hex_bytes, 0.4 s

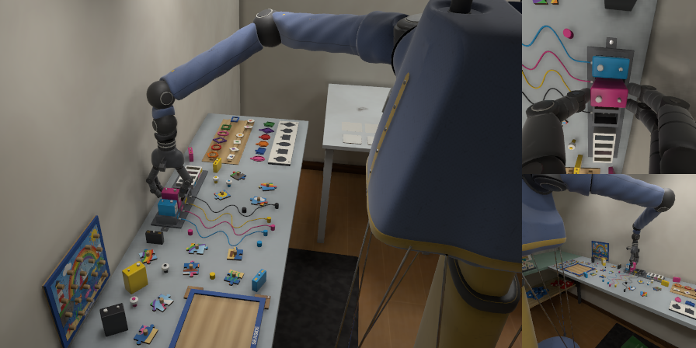R -305 944 1389, -1 100 0, -99 -2 14, 55, tips 0 -39 177, 15 38 178, -15 38 178. Base. Camera 1842, 1 53 85, 100 -1 0

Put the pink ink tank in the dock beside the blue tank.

8037FA87F800800800BDC800800800800800800800800800800800800
